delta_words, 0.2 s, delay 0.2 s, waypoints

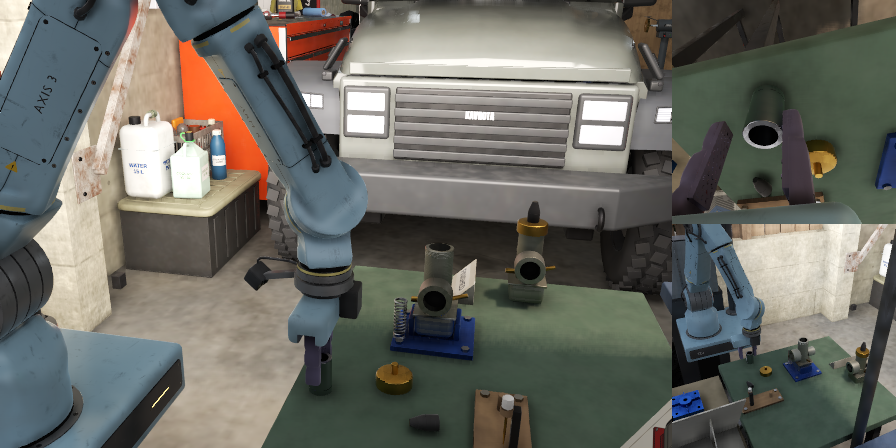R -14 408 675, -1 100 0, 23 0 97, 42. Camera 1300, 0 34 94, 100 0 0

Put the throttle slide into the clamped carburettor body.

R tipright 1 close 25
